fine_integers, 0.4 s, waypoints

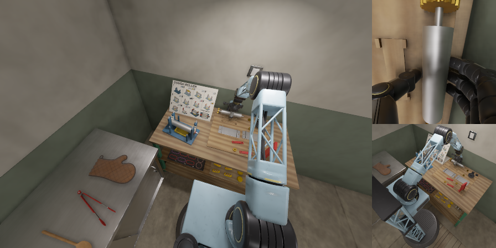R 923 60 902, 20 1 -98, 98 -2 20, 48, tips 0 -37 176, 30 34 178, 0 34 178, -30 34 178. Base. Head 17 52. Camera 13 249 1774, 59 17 -79, 29 -96 1
92264,5964,90226,21365,21016,2269,4810,0,-3714,17602,3034,3436,17813,0,3426,17815,-3034,3404,17821,0,0,0,2893,9011

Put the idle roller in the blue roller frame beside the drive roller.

92217,5962,90222,21368,21018,2266,3112,0,-2345,17307,3034,2684,17632,0,2568,17635,-3034,2547,17641,-4,1,0,2874,9012
